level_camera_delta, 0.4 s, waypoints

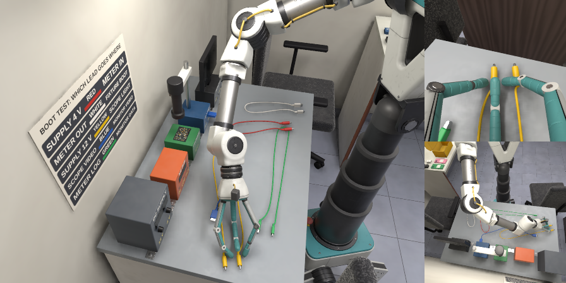R 69 831 394, 7 70 -71, -87 39 30, 27, tips 0 -20 199, 18 9 199, 18 -10 178. Base. Camera 1635, 0 71 70, 100 0 0

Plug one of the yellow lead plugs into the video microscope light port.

R500497500500500505499t500500500i495506501m500500500 B500500500
